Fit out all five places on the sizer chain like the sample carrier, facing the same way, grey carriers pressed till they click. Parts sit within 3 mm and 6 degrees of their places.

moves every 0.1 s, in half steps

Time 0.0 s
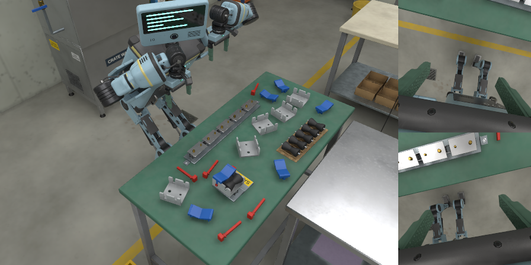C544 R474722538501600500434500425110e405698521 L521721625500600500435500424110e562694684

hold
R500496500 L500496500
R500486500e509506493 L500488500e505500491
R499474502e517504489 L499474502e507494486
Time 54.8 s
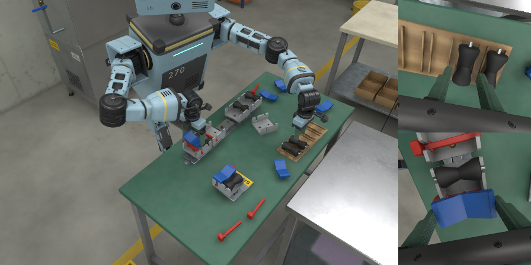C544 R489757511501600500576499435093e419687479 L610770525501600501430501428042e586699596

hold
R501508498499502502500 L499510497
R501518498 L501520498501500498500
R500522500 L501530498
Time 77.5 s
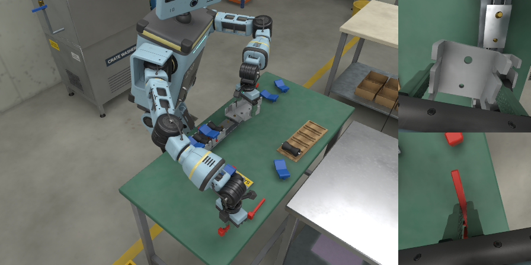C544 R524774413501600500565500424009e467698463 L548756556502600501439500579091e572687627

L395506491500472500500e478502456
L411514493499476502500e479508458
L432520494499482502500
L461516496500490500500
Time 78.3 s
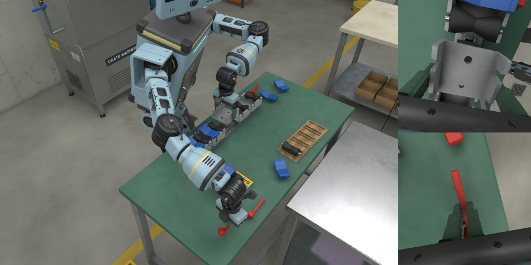C544 R524775413501600500565500424009e467698463 L527760554501600500425501566091e567689618

hold
L501514498
L503530499
L500546500499500502500
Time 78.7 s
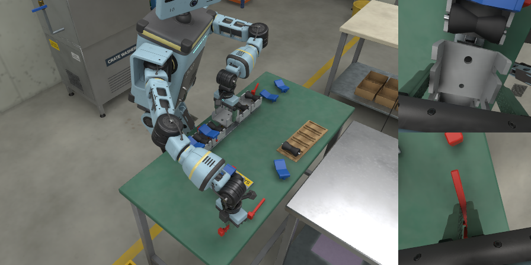C544 R524775413501600500565500424009e467698463 L527765554501600500425501566091e567691617

L500552500
L499544502
L500528500
L500518500
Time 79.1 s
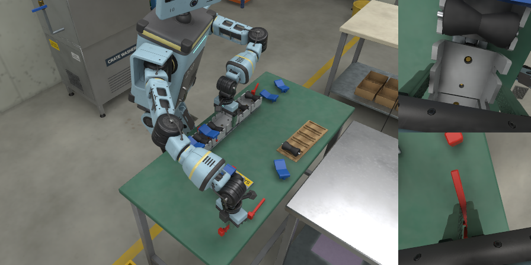C544 R524775413501600500565500424009e467698463 L527773554501600500425501566091e566697617

L500518500
L500524500
L500528500
L499530502
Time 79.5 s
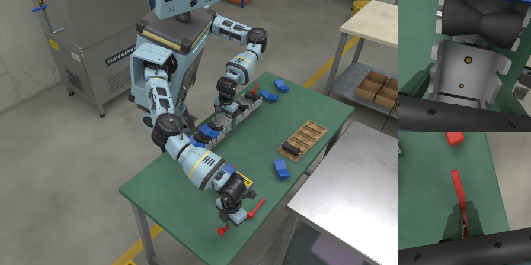C544 R523774414501600500565499424009e468698463 L527774554501600500425501566091e566698617

L499534502
hold
hold
hold
hold
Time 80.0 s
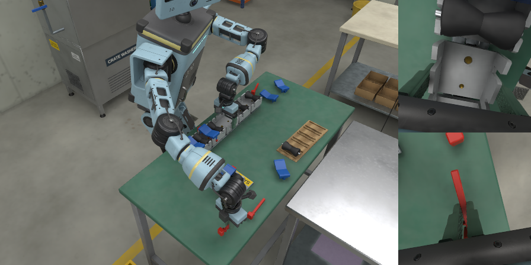C544 R523775414501600500565500424009e468698463 L527775554501600500425501566091e566699617

L499514502
L499502502e499492496
L499498502
L499496502
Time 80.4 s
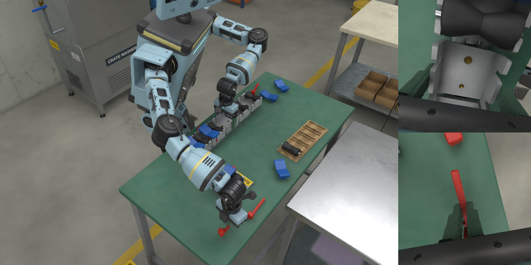C544 R524775413501600500565500424009e467698463 L527775554501600500425501566091e566698617

hold
hold
hold
L499496502503500499512
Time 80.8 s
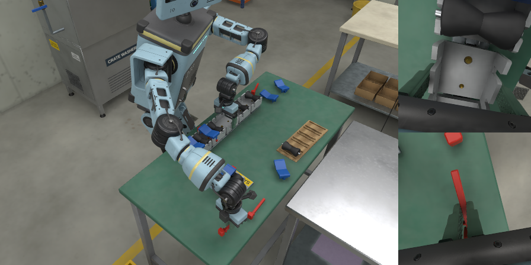C544 R524774413501600500565499424009e467698463 L527775554501600500425501566093e566698617

hold
L500498500
hold
R499498502 L500498500
R501482515500504500500 L500482500
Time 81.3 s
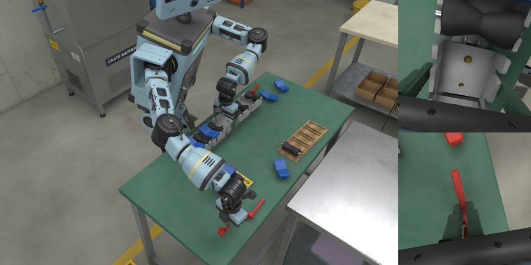C544 R524774413501600500565500424009e467698463 L527774555501600501425500566103e566697616

R503462533500510500500e469470493 L499462502
R508438560500516500500 L502444505
R508424582499520502500 L505434510499500502460
R510432602499526502500 L513446522499498502460
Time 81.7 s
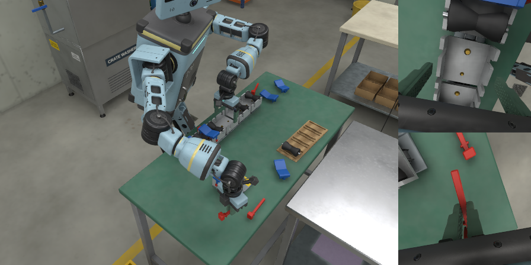C544 R525762425501600499557499418009e457691461 L528763555501600501425500566103e567691619

R512452619502530501500 L521468535500496500460
R512474630502534501500 L531488550500494500500
R513490633502534501500e487492500 L539498563500492500500
R513498633502534501500e502492501 L543500573500492500460e531488577
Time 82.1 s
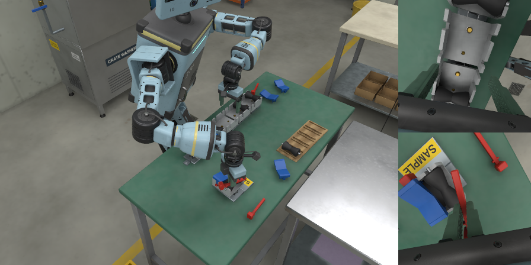C544 R527755451501600499536499407009e450689461 L534759565501600500422501562076e573688630

R515500633502534501500e513494500 L547500581502492501460e529486585
R513500633502534501500e525496501 L549500582502490501470
R513502633502534501500e540496502 L547502581502490501500
R513502633502534501500 L547500581501492498500
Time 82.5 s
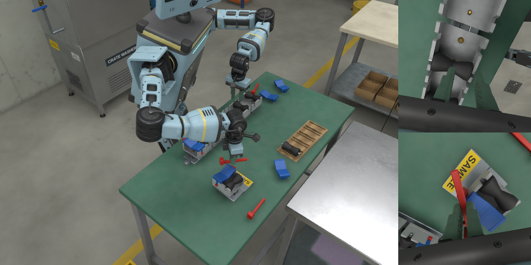C544 R530755479501600499512499401009e455688461 L544759583500600501418500557032e578686649

R513502633502534501500 L548500584501492498500
R513500633502536501500 L549498582500492500500
R513500633500536500500e587492519 L549500582502490501500
R512502630500534500500e593492525 L549502582502490501500
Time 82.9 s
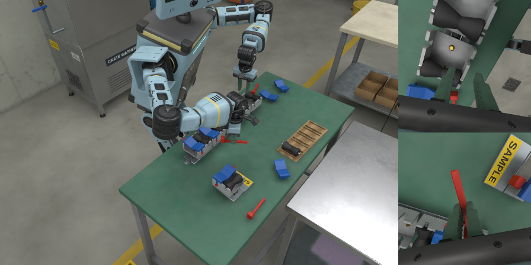C544 R532756504500600500489500401009e471687463 L552759599500600500415500553032e579686671

R514500631502534501500e599494532 L549500582500492500500
R511502632502536501500e606500543 L546504583500492500500
R514500631500536500500e609500552 L546504583500490500500
R514502631503534499500e608504567 L548512579501490498500
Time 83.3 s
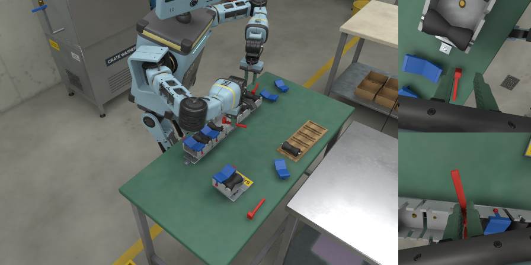C544 R535756536501600499462500408009e493686473 L564759619500600500411500546032e574686693

R512510630502534501500e606510577 L545526576502492501500
R512516624502534501500e597516584 L540536566502494501500
R511526615500532500500e585524587 L533542555500494500500
R509526591501524498500e563524572 L522538538501494498500
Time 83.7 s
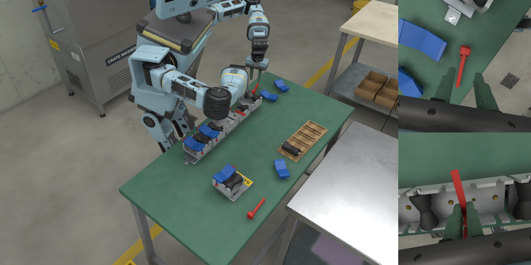C544 R538759563500600500441500420009e514689490 L572766633500600501409499541032e567689706

R507520562501516498500e539516550 L514526524
R504512531502510501500 L507512511
L503504503
hold
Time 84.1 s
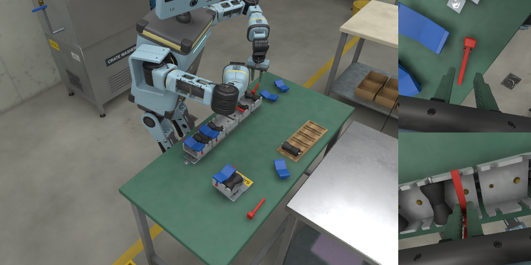C544 R539762572500600501434501425009e520692498 L574770637500600501408500540032e565690708

hold
R500500500 L498500499
R499506502501500498500 L498512499
R497512501 L500528500
